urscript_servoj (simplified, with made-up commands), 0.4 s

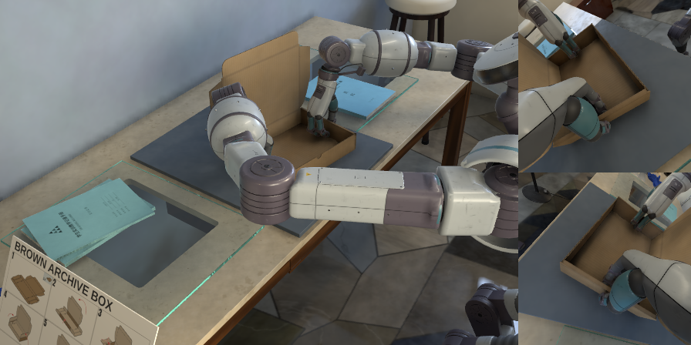R joints 111 45 -71 95 90 -83 -33, 761 -185 43, -5 -30 -95, 16 94 -31, 5, tips 22 50 151, 30 75 152, 6 76 153. L joints 128 36 -95 81 108 -75 -57, 818 139 43, 5 30 -95, 15 94 30, 6, tips 21 -49 151, 29 -74 153, 6 -75 152. Torso joints 280. Base. Camera -128 1264 1102, 51 -63 -59, -79 -61 -4
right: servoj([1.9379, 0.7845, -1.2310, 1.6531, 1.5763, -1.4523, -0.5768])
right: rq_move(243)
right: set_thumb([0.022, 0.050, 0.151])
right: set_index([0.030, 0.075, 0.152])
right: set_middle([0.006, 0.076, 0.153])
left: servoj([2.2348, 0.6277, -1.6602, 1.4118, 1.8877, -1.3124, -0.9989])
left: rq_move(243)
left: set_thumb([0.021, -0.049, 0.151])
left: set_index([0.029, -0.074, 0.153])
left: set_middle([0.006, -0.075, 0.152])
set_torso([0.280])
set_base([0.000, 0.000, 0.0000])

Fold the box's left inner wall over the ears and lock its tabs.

right: servoj([1.9362, 0.7615, -1.2337, 1.6578, 1.5956, -1.4777, -0.6641])
right: rq_move(255)
right: set_thumb([0.024, 0.072, 0.142])
right: set_index([0.030, 0.062, 0.148])
right: set_middle([0.006, 0.072, 0.151])
left: servoj([2.2501, 0.7332, -1.6837, 1.5833, 1.8446, -1.2552, -0.8200])
left: rq_move(255)
left: set_thumb([0.024, -0.069, 0.143])
left: set_index([0.029, -0.060, 0.147])
left: set_middle([0.006, -0.072, 0.150])
set_torso([0.281])
set_base([0.000, 0.000, -0.0002])
